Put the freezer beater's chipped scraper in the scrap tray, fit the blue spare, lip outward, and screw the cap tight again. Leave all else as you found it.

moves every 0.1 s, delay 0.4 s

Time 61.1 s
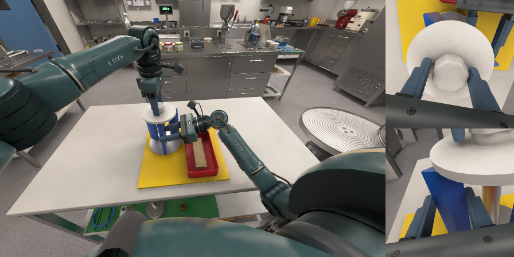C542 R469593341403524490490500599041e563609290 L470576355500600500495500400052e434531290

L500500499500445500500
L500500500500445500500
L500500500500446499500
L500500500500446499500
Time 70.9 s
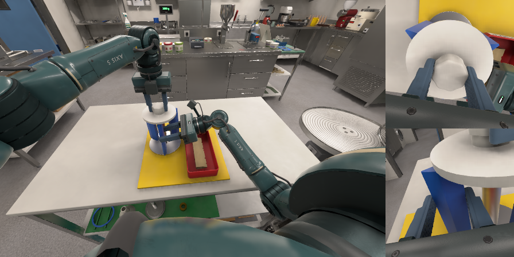C543 R468590340403524490489500599041e563606290 L469574355500600500600500504043e433528289

L500500501501554501500
L500500501502554501500
L500500501502555501500
L500500501502555501500
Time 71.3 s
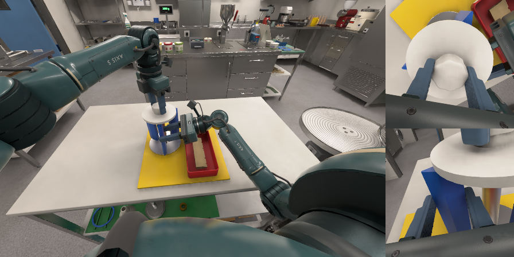C543 R468590340403524490489500599041e563606290 L469574355501600499564499423043e433528289

L500500501502554500500
L500500501502555500500
L500500501502555500500
L500500501502555500500
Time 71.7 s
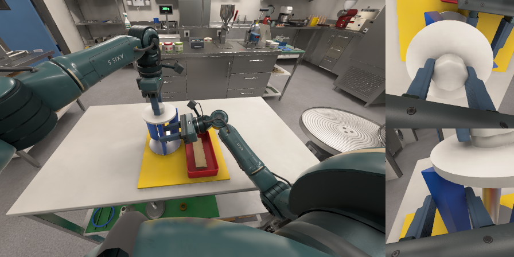C543 R468590340403524490489500599041e562606290 L469574355501600499488499401043e433528289

L500500501501554499500
L500500501501554499500
L500500501501553499500
L500500501500536499500
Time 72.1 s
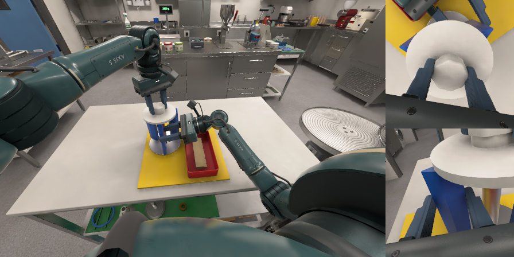C543 R468590340403524490489500599041e562606290 L469574355500600499420499440043e434528289

L500500500500515499500
hold
hold
L500500501500500499510
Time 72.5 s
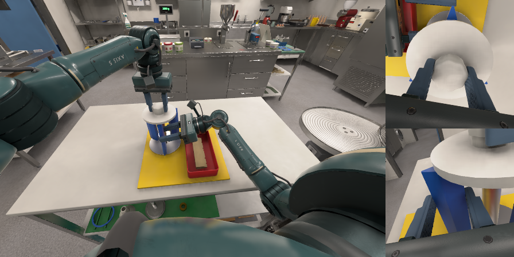C543 R468590340403524490489500599041e562606290 L469574355499600499401500516043e433528289

L500500501500500499509
hold
hold
L500500499500491500500
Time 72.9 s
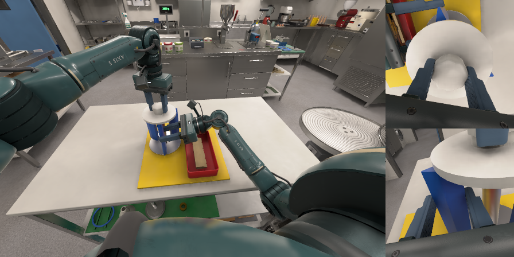C543 R468590340403524490489500599041e562606290 L469574355500600499404500529043e433528289

L500500499500470500500
L500500500500453500500
L500500500500447499500
L500500500500446499500
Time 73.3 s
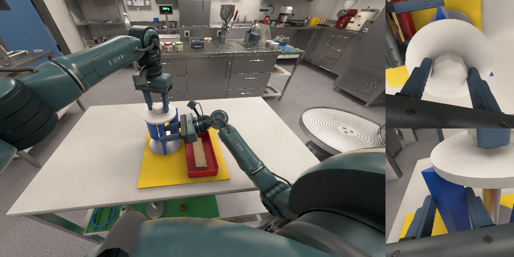C543 R468590340403524490489500599041e562606290 L469574355500600499404500529052e433528289

L500500500500445500500
L500500500500445500500
L500500500500445499500
L500500500500445499500
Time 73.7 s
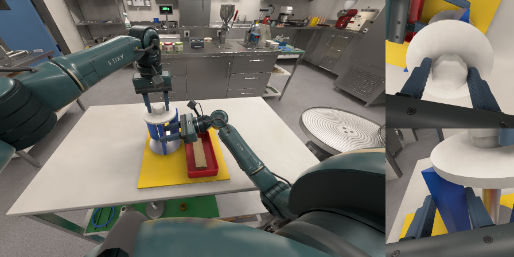C543 R468590340403524490489500599041e562606290 L469574355500600500404500471052e433528289

L500500500500446500500
L500500500500446500500e501502501
L500500500500445499500
L500500500500445499500
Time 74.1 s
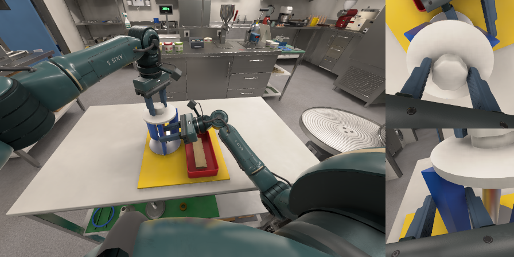C543 R468590340403524490489500599041e562606290 L469574355500600500456500410052e432528289

L500500500500445499500
L500500500500446500500
L500500500499446500500
L501500500500445499500
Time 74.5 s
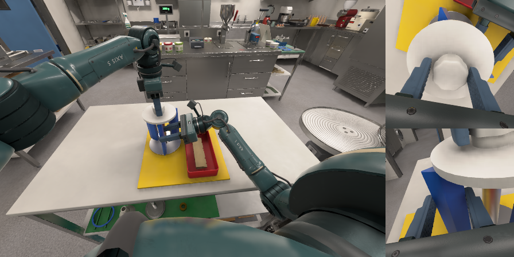C543 R468590340403524490489500599041e562606290 L469574355500600500534500406052e432528289

L500500500500445499500
L499500500500445500500
L500500500500446500500
L501500500500446499500
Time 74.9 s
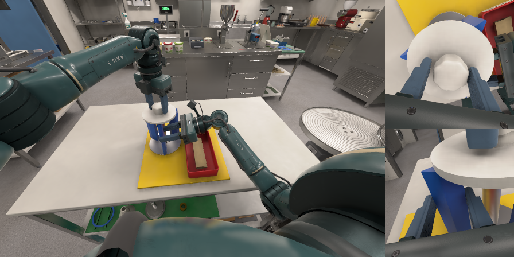C543 R468590340403524490489500599041e563606290 L469574355500600500587501451052e433528289

L500500500500445499500
L500500500499445500500
L500500500499445500500
L500500500500454500500
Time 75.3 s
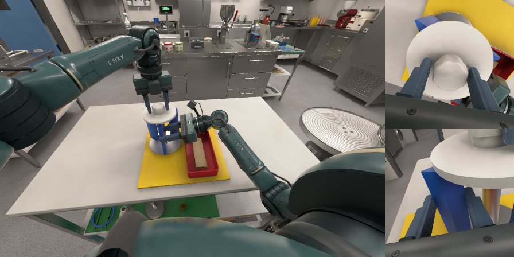C543 R468590340403524490489500599041e562606290 L469574355499600500592500540052e433528289

L500500500500475500500
L500500500500492500500
hold
hold
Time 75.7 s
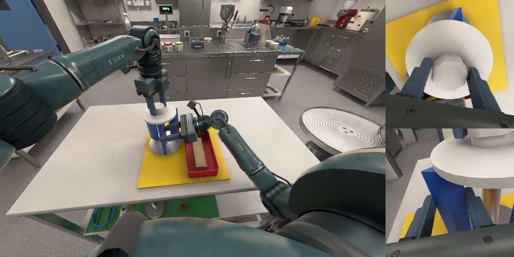C543 R468590340403524490489500599041e562606290 L469574355500600499534501594052e434528289

L500500500500501500460
L500500500500500500460
L500500500500500500460
L500500501500500500460
L500500501500500500490
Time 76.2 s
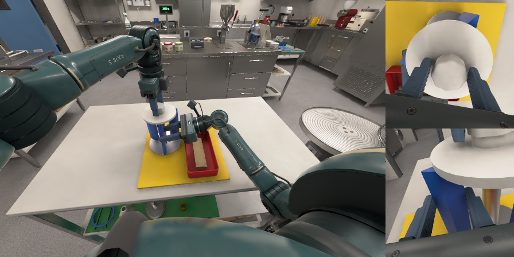C543 R468590340403524490489500599041e563606290 L469574355499600500512500599052e433528289

L500500501500500500490
L500500500500509500490
L500500500500529500500
L500500501500547500500
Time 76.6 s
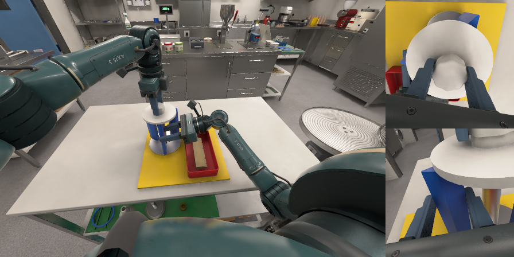C543 R468590340403524490489500599041e562606290 L469574355499600499512501599043e434528289

L500500501500554500500
L500500501500554500500
L500500501501554500500
L500500501501554500500
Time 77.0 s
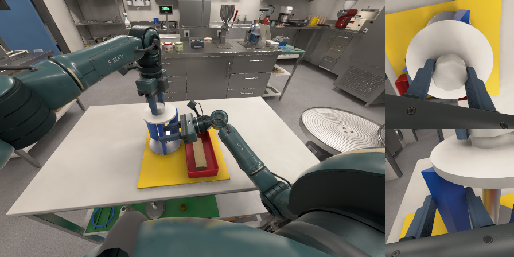C543 R468590340403524490489500599041e562606290 L469574355499600500531501595043e433528289

L500500501501555501500
L500500501501555501500
L500500501501555501500
L500500501500554501500
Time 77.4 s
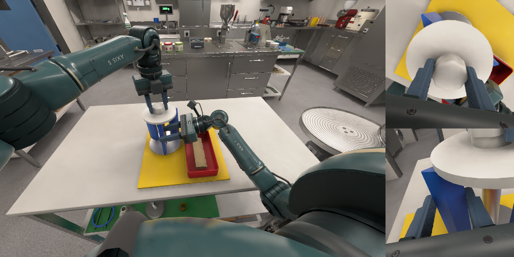C543 R468590340403524490489500599041e562606290 L469574355500600500594500535043e433528289

L500500501501554501500
L500500501501555501500
L500500501501555501500
L500500501501554501500
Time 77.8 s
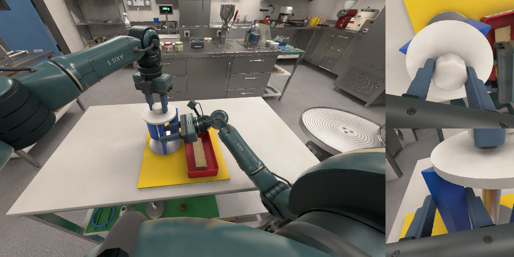C543 R468590340403524490489500599041e563606290 L469574355500600500593500465043e433528289

L500500501501554501500
L500500501502555501500
L500500501502555500500
L500500501502554500500
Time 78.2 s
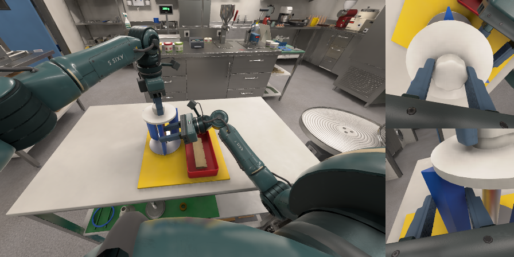C543 R468590340403524490489500599041e563606290 L469574355501600499529499404043e433528289

L500500501502554500500
L500500501501555500500
L500500501501555499500
L500500501501554499500
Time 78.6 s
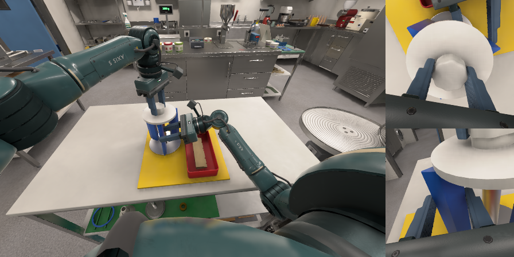C543 R468590340403524490489500599041e562606290 L469574355500600499451499413043e433528289

L500500501501554499500
L500500501500546499500
L500500501500525499500
L500500501500508499500
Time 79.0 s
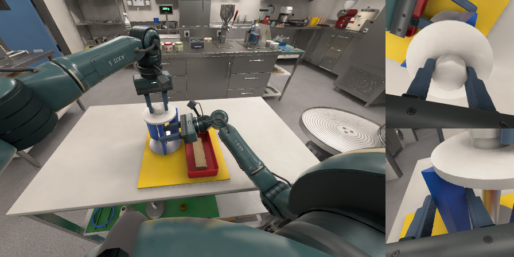C543 R468590340403524490489500599041e562606290 L469574355500600499403499476043e433528289

hold
hold
L500500500500500500500
hold
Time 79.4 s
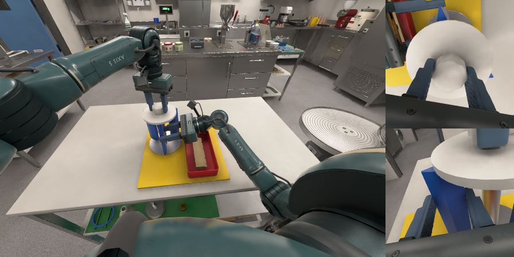C543 R468590340403524490489500599041e562606290 L469574355500600499404500528043e433528289

hold
hold
L500500500500500500510
L500500500500500500509
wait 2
L500500500500494500500
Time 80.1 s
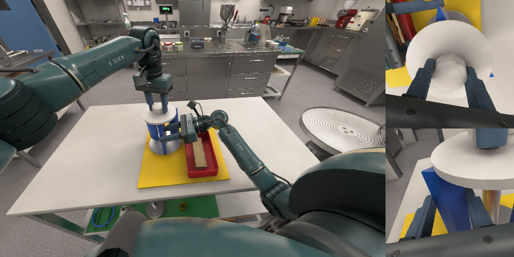C543 R468590340403524490489500599041e562606290 L469574355500600499404500529043e433528289

L500500501500475499500
L500500501500457499500
L500500500500449499500
L500500500500448500500
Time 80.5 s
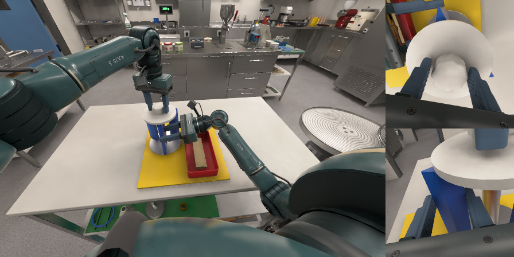C543 R468590340403524490489500599041e563606290 L469574355500600499404500528052e433528289

L500500500500447500500
L500500500500447500500
L500500500500447499500
L500500500500448499500
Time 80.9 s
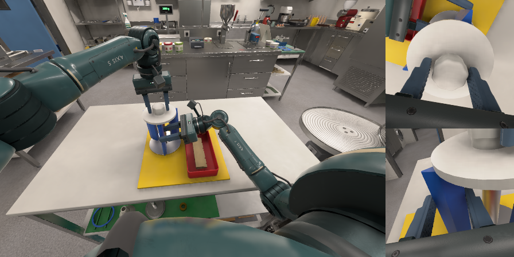C543 R468590340403524490489500599041e562606290 L469574355501600500406501467052e433528289

L500500500500448500500
L500500500500447500500
L500500500500447499500
L500500500500448499500
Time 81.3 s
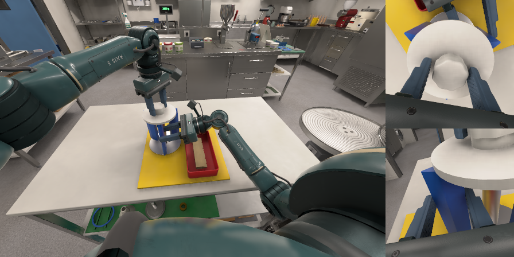C543 R468590340403524490489500599041e562606290 L469574355501600500457500410052e433528289

L500500500500448500500
L501500500500448500500
L500500500500447499500
L500500500500447499500
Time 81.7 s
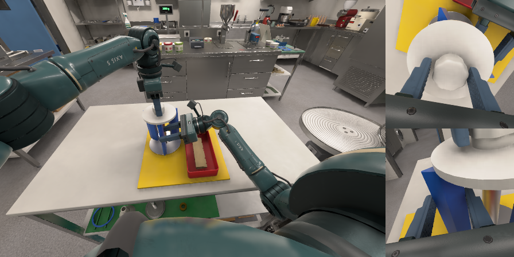C543 R468590340403524490489500599041e562606290 L469574355500600500533500406052e432528289

L500500500500447499500
L500500500500448500500
L500500500499448500500
L500500500499447499500
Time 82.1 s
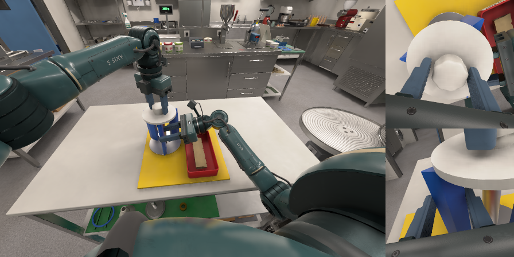C543 R468590340403524490489500599041e562606290 L469574355500600501590500456052e432527289

L500500500500447499500
L499500500500447500500
L500500500500448500500
L500500500500448500500
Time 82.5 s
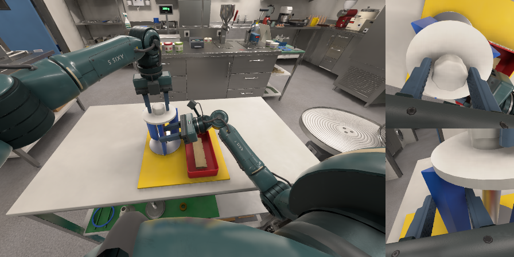C543 R468590340403524490489500599041e563606290 L469574355500600500597500523052e433527289

L500500500500447500500
L500500500500447499500
L500500500500448499500
L500500500499453499500
